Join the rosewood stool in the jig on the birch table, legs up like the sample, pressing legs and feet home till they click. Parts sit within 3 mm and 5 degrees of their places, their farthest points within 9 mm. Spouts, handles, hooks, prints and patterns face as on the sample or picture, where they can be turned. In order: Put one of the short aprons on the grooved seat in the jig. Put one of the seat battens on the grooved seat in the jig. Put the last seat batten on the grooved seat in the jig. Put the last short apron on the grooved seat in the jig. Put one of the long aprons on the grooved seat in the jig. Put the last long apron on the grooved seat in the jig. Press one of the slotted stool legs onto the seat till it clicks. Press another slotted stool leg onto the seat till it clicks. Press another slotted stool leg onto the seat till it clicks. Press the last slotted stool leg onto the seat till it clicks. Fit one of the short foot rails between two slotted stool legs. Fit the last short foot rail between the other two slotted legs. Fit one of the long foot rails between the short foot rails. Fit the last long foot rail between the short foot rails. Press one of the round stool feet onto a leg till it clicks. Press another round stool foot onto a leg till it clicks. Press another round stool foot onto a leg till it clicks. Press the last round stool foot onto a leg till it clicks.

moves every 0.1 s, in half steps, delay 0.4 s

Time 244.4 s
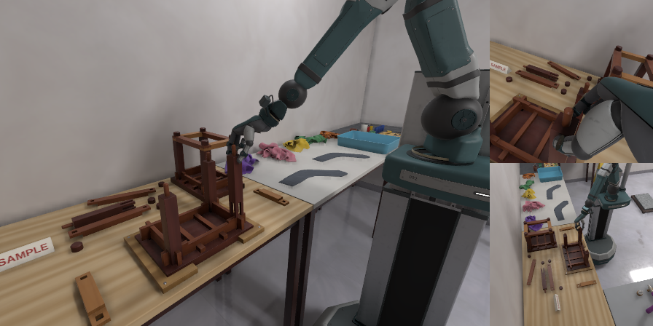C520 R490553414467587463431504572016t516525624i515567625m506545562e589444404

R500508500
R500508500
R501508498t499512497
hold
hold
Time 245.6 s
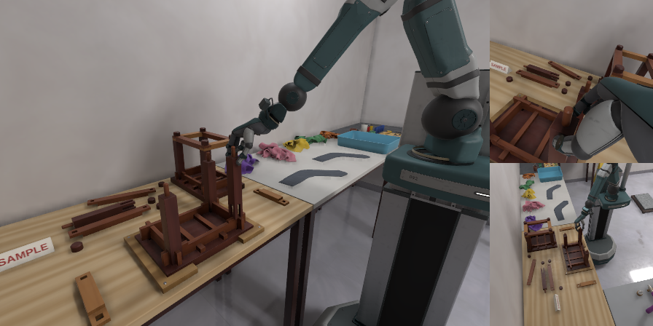C520 R490555414466586463431504572016t516525624i515567625m506545562e587445404

hold
R500494500
hold
R500498500
hold
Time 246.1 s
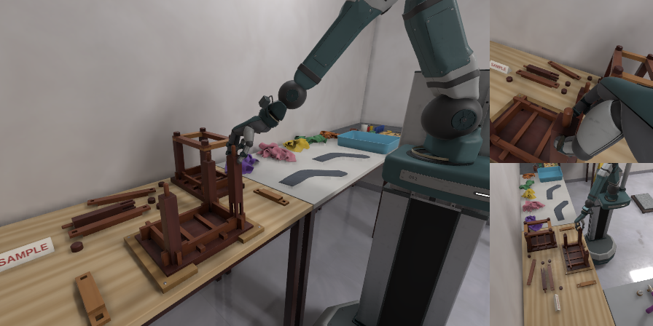C520 R490553414467586463431504572016t514526624i515568625m506545562e588444404

hold
R503500499
hold
R503500499
R503500499
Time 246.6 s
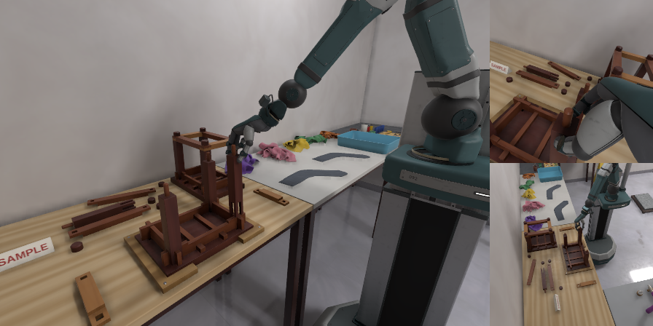C520 R490553414467586463431504572016t514526624i515568625m506545562e589444403

Rt502512497
R500502500
R500506500
R500508500
R500508500
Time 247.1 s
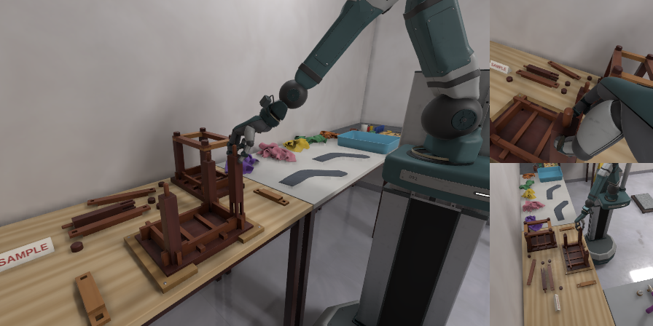C520 R490553414467586463431504572016t514526624i515568625m506545562e589444403

R500506500
R501504498
R501502498
hold
hold
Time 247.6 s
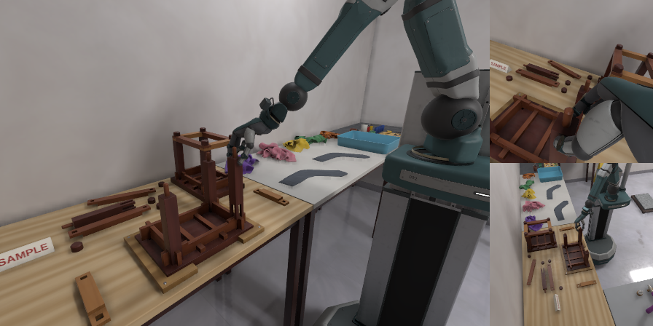C520 R490555414467586463431504572016t515526624i515568625m506545562e588444404

R502504501
R502510501
R503516502
R503522502
R503526502
R504528500
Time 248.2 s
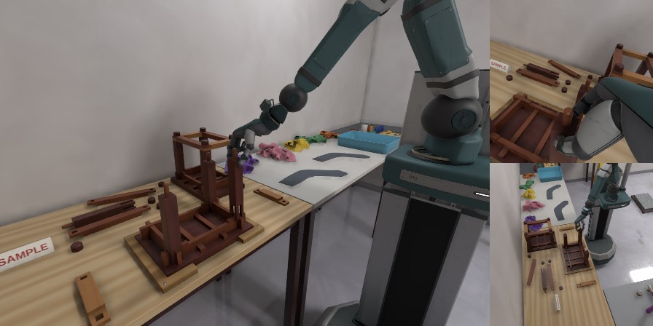C520 R490556414466586463431504572016t515526624i515568625m506545562e587445404

R502522501
R502518501
R500514500
R501514498
R501510498
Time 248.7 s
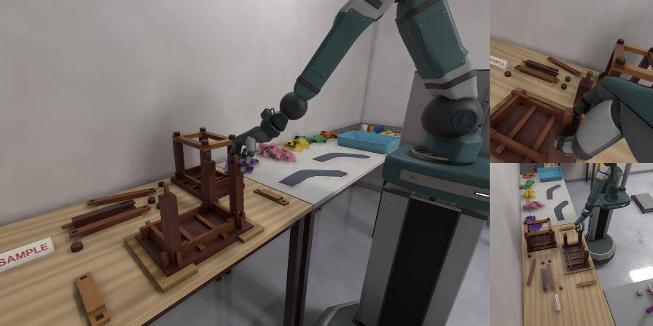C520 R491562414466587463431504572016t515526624i515568625m506545562e583447405

R500506500
R500502500
Rt502512497
hold
hold
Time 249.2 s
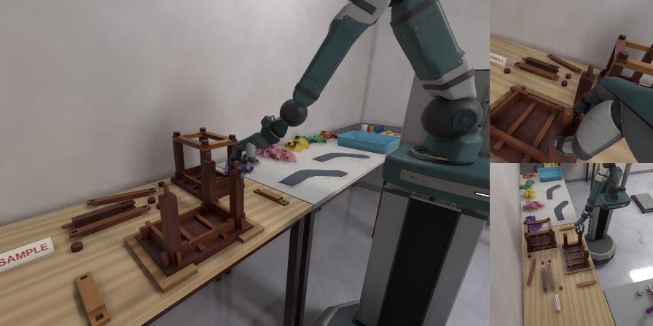C520 R491566414466587463431504572016t515526624i515568625m506545562e580448405

R500500500t501506499i501494499
Rt499500500i500499500
Rt500498500i500502500
Rt500496500i500504500
Ri500504500
hold
Rt500498500i500502500m500499505
Rt500498500m500498507
R500496500i500501500m500499508
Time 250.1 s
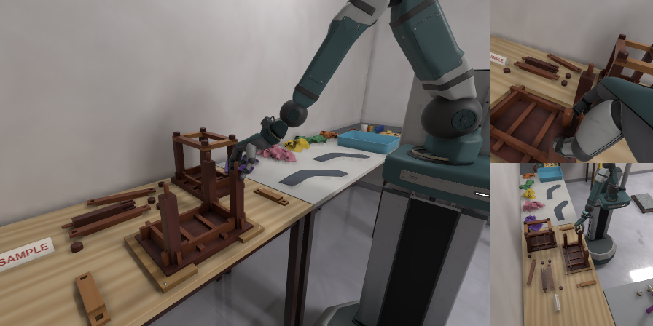C520 R491566414466587463431504572020t515522624i515571625m506545562e580449405

R500490500i500501500m500499507
R500486500504496498500m500500505
R498482499509490496500
R497484498515482495500
R498488496520476491500
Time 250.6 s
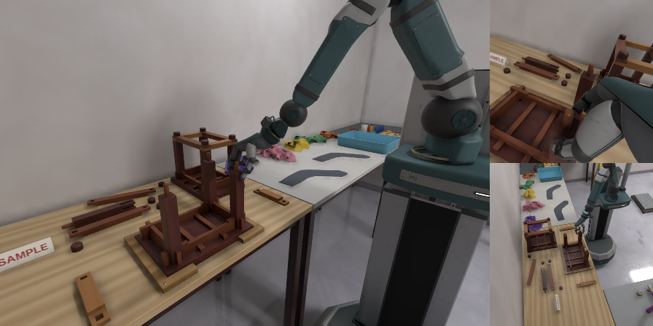C520 R491566414467587463431504572024t515520624i515573625m506544570e580448405

R498492496522472490500
R495492497523470488500
R495494497523470488500
R496494495522470490500
R497494493522470490500t500505500i500496500
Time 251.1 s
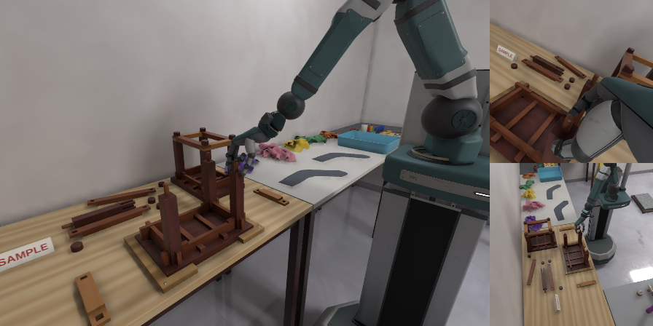C520 R491562414476592469421500562024t515520624i515574625m506543574e583447405

R496494495522470490500
R498494496522470490500i500496500
R498496496521470492500t500504500i500496500
R498496496519474492500t500503500i500496500
R498496496513480494500t500503500i500496500
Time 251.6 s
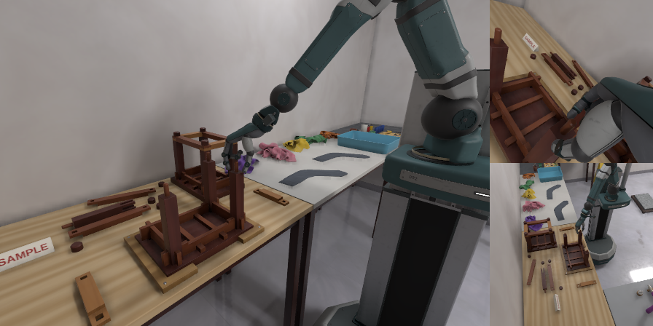C520 R491561414491598485408498538021t515522624i515572625m506544574e583447404

R499498497508488495500i500498500
Rt501506499i501494499m500500499
R500500500t500501500i500499500m500500501
Rt500506499i500494499m500500499
Rt499502501i499498501m500500501
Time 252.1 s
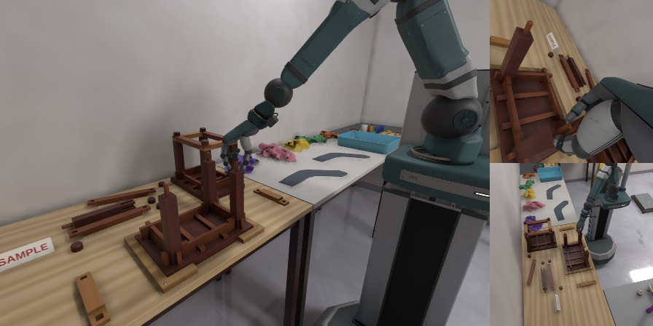C520 R490560414500600499401500516013t515527624i515567625m506544574e583447403

Rt500503501
Rt500502501i500497501
Rt500505500i501494500
Rt500506500i501494500
Rt500506500i501493500
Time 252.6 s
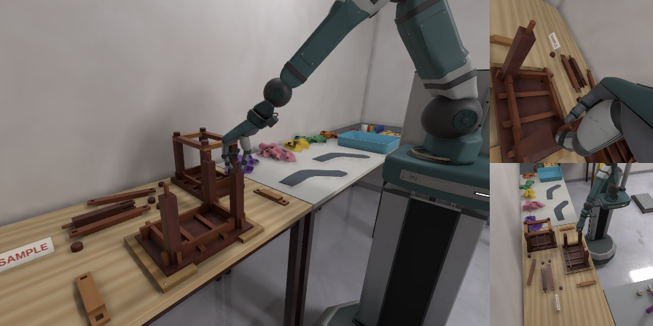C520 R490560414500600500401500515006t515532624i515562625m507543574e583447403

Rt500505498i501494498
Rt501509496i502490495m500500497
Rt501514494i502486493
Ri502487495m500500497
R500500500m500500497
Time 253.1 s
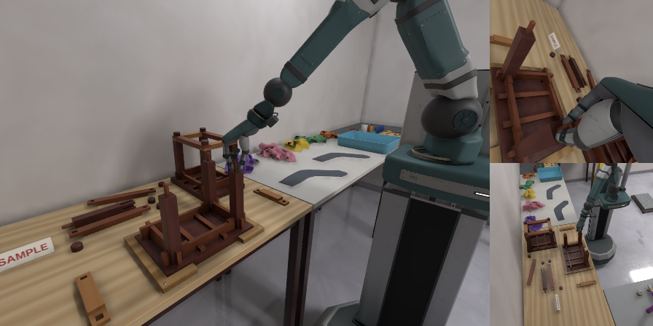C520 R490560414500600500401500515001t515535626i516558627m507543574e583447403

R501504498m500500497
R501510498t501513496m500500497
R503516499
R504524500m500500497
R504530500
R505532499
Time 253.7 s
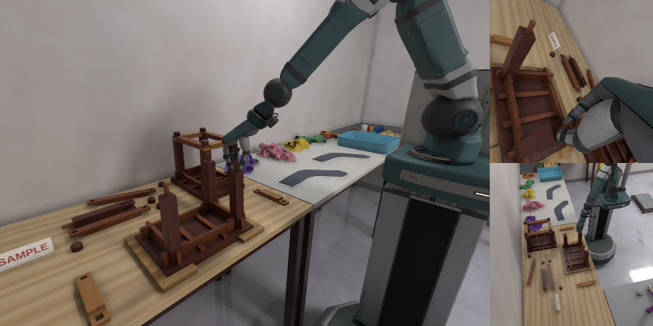C520 R490560414500600500401500515000t515536624i516557625m507544570e583447403

R504536498m500500497
R504538498
hold
Rm500501498
hold
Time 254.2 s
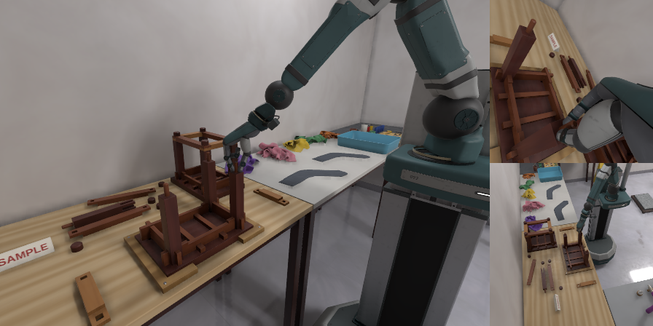C520 R491561414499600500401499516000t515536624i516557625m507544566e582447403

hold
R503520499
R500504500t501510497i502490497
R500502500t500503499i500496499
R500502500t500499500i500501500
Rt500497500i499503500
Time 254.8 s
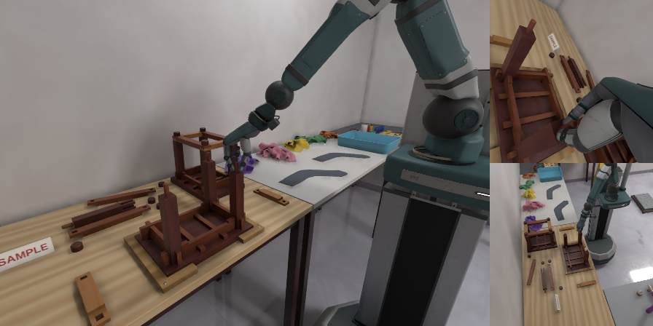C520 R491561414499600500401499516000t515536624i516557625m507545563e582447403

Rt500495500i499505500
Rt500490500i499511500m500499505
Rt500492500i499513500m500499504
Rt500495500i499512500m500499508
R500500500i500508499m499500505
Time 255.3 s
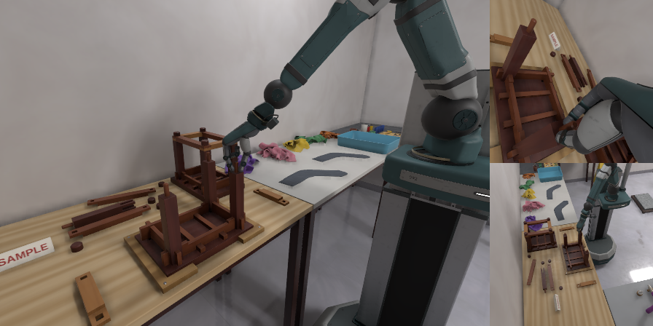C520 R491561414500600500401500515004t515533624i516559625m507545562e582447403

Ri500499500m499500506
Ri500496500m500500504
R500492500m500500502
R498482499t500493500i500505500m500500502
R496464500
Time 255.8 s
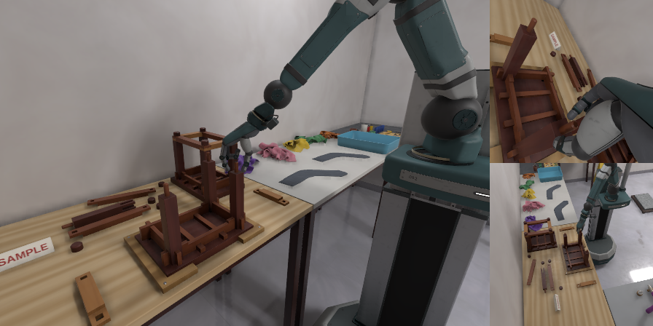C520 R491561414500600500401500515018t515525624i515573625m506544570e582447403

R486452501499502502500
R456454504493508503500
R430468504491512504500
R422484505489512503500
R432492504492512502500
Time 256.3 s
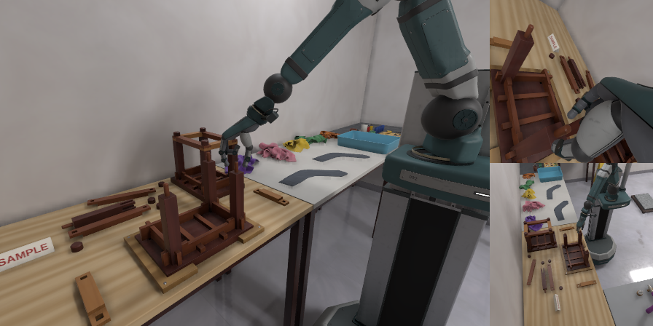C520 R490556413500600500401500515025t515519624i515575625m506543574e584446403

R454496503493508503500
R471498501
R486500501499502502500
hold
hold
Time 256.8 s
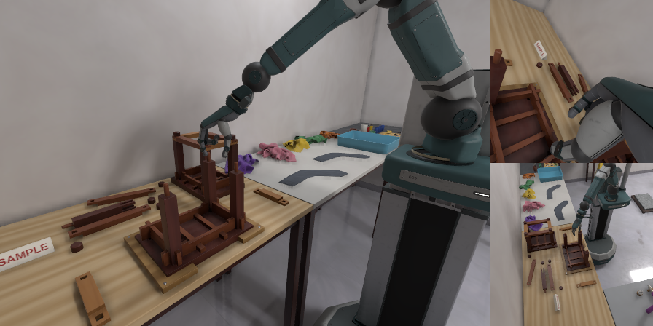C520 R474549414498600492403500525027t515518624i515576625m506543574e578449403

hold
B502500499
B508500496
B518500492
B528500487
B537499482
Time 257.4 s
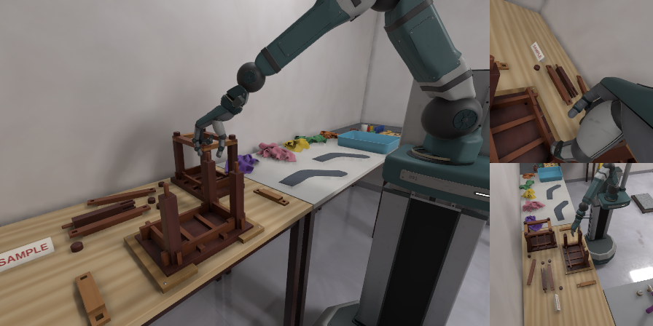C520 R471549414497600492403499526027t515518624i515576625m506543574e576451404

B545499478
R499500502 B552499476
B559499475
B565498471
B569498469
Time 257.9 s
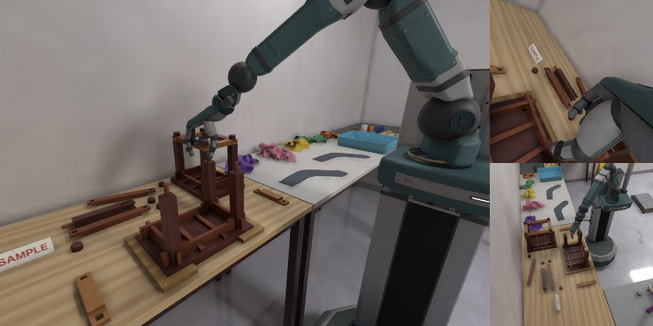C520 R464549412496600492404499529027t515518624i515576625m506543574e568451399

B571498468
B573498468
B573498467
B572498468
B569498469
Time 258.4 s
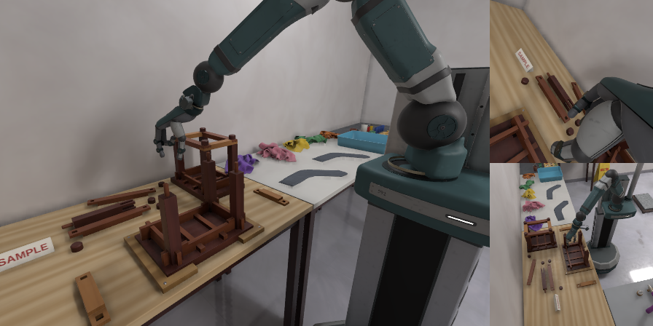C520 R442549409496600492408499539027t515518624i515576625m506543574e544451385

B565498471
B560498474
B554498477
B547499480
B539499484
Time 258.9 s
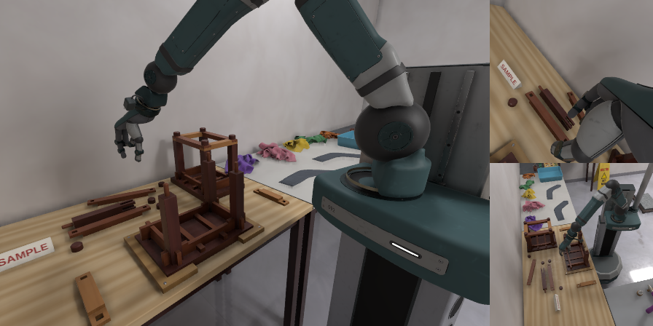C520 R415549407495600493413499549027t515518624i515576625m506543574e514451371

R503498499 B530499488
B520499491
B510500497
hold
hold
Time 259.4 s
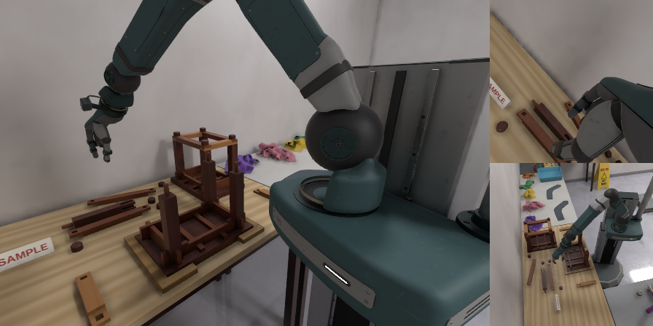C520 R395550408494600493417499556027t515518624i515576625m506543574e491451364

hold
hold
R498502499
R495508501
R487518506499502502500
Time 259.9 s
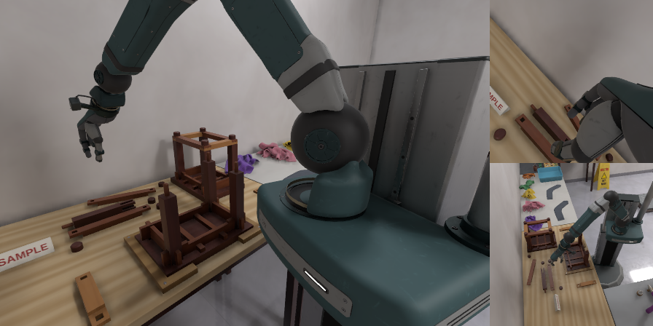C520 R392549408494600493418499557027t515518624i515576625m506543574e487451362

R474536512497504501500
R462552517496506502500
R450568521495508504500
R443580524494510506500
R438586526494510506500
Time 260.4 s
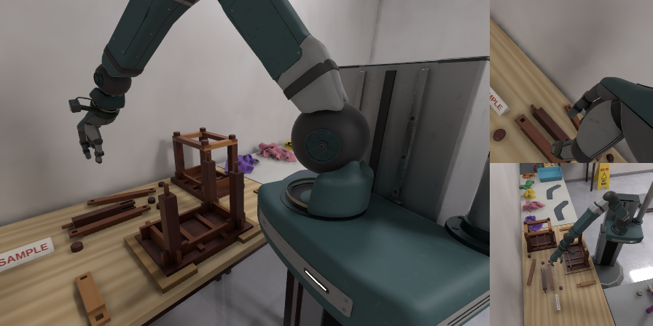C520 R391551408494600493418499558027t515518624i515576625m506543574e485452363

R438586526493510508500
R438586526493512508500
R440586527493512508500
R440588527493512508500
R442586526493510508500
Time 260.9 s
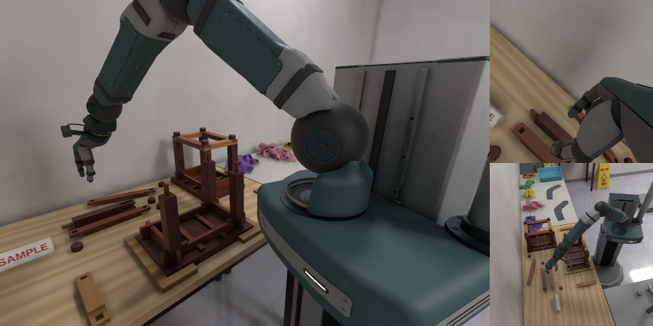C520 R378569413490599488423500563027t515518624i515576625m506543574e471467370

R454580522496508507500
R466570517497506505500
R480550509
R492532505
R499514502
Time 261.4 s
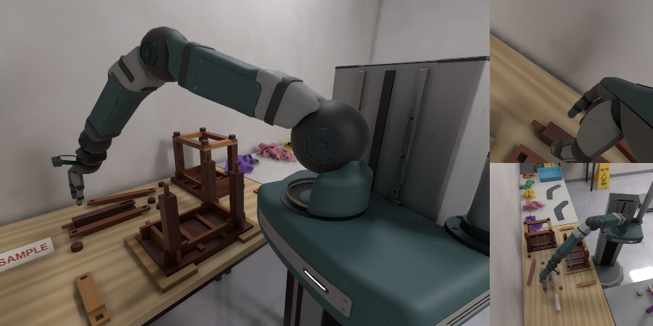C520 R362591420484597483429501571027t515518624i515576625m506543574e458492377

hold
hold
hold
R500506500
R500512500
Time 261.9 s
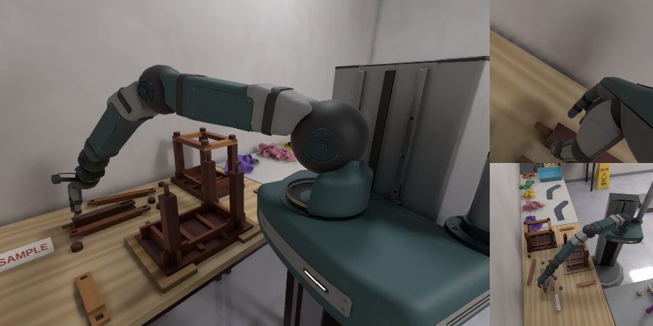C520 R357603422482597482431500572027t515518624i515576625m506543574e455505378

R500520500
R500526500
R500530500
R500532500
R500524500
R500516500
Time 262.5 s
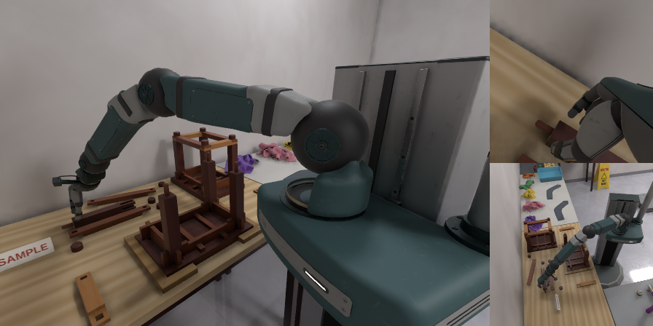C520 R357605422482597482431500572027t515518624i515576625m506543574e454507379

hold
hold
Rt500506500i500495500
hold
hold
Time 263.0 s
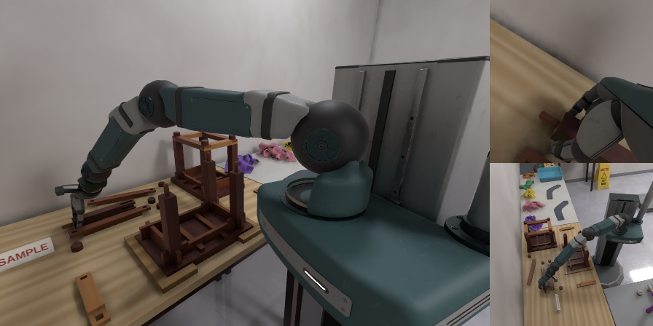C520 R357612422481597482431500572027t515518624i515576625m506543574e454513379

Rt500504500i500496500
Rt500504500i500496500
Ri500496500
hold
Rt501507498i501492498m500500497
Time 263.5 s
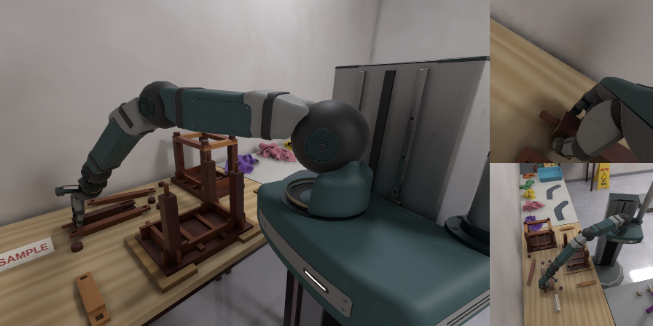C520 R357612422481597482431500572019t515523624i515572625m506543574e454513379

Rt502512497i502488497
Rt501512497m500500497
Rt501513497i501488497m500500497
Rm500500497
Rm500500497
Rm500500497
hold
Rm500500497
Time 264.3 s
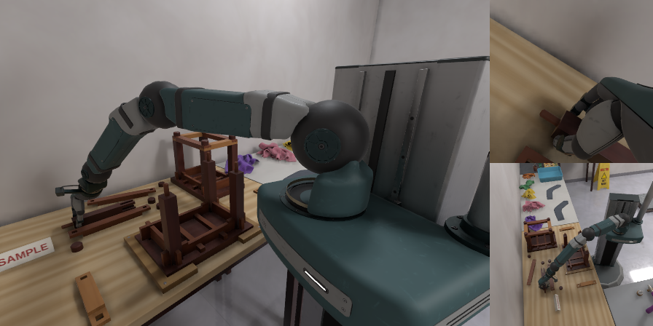C520 R357612422481597482431500572015t515526624i516568625m506543571e454513379

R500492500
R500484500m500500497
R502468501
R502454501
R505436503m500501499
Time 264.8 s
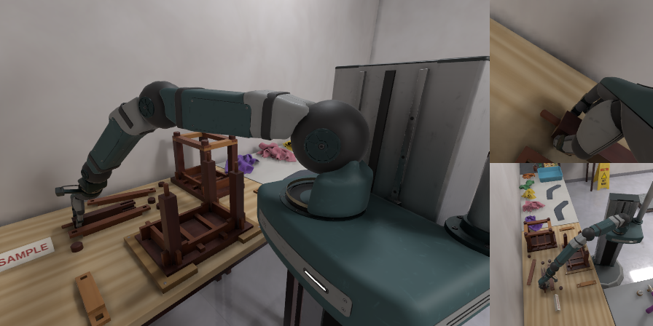C520 R357612422481597482431500572014t515526624i515568625m506544566e454513379

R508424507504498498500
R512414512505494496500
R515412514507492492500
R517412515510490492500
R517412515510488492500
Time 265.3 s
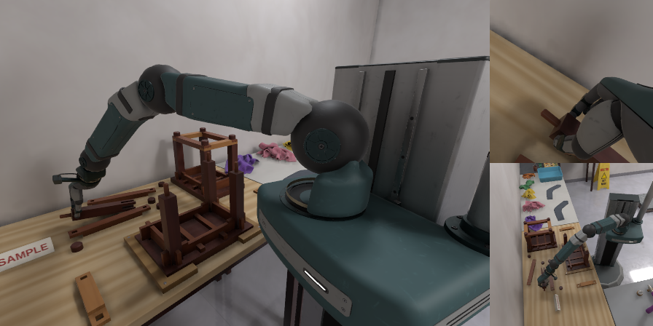C520 R357601422481597483431500573015t515526624i515568625m506544563e455505379

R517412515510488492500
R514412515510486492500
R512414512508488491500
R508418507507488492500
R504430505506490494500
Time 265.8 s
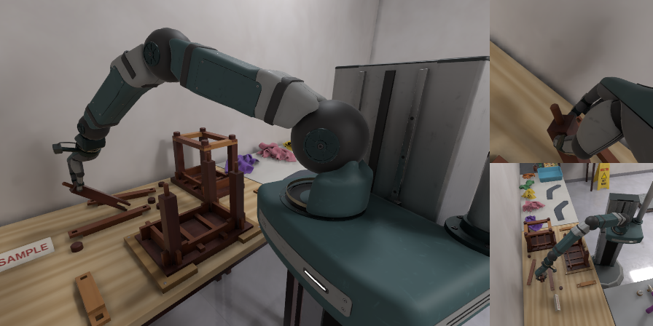C520 R361579426488599488425499566015t515526624i515568625m506544563e460489378

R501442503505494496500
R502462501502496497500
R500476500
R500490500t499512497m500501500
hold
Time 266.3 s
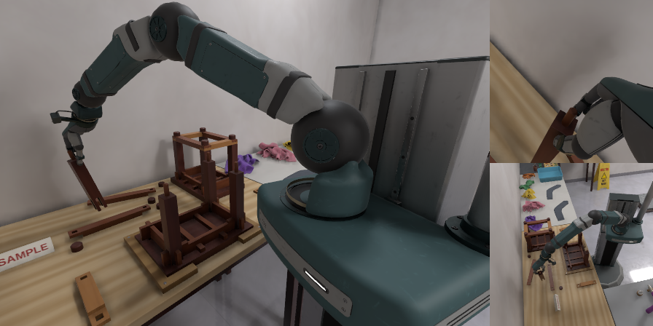C520 R364559429495600494419500558015t515526624i515568625m506544563e465479376

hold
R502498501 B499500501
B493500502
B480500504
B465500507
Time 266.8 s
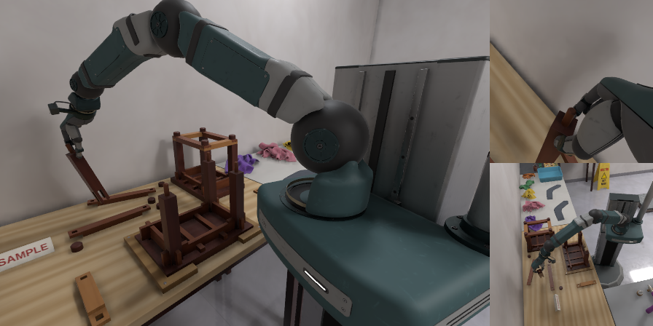C520 R364554429496600494418500557015t514527624i515568625m506545563e466478376

B452500510
Rt502512497 B443499512
B438499513
B437499512
B439499510
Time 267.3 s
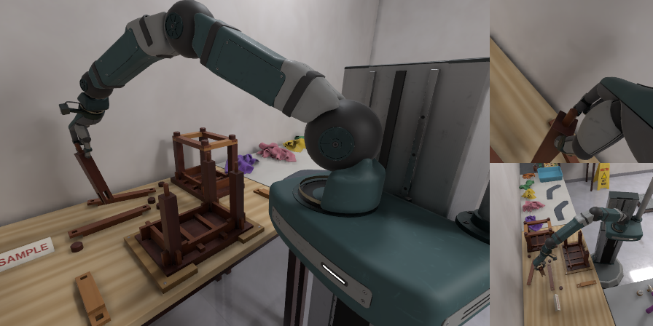C520 R372554431496600494417500556015t514527624i515568625m506545563e472478378

B444500510
B453500508
B466500507
R497502498 B481500505
hold
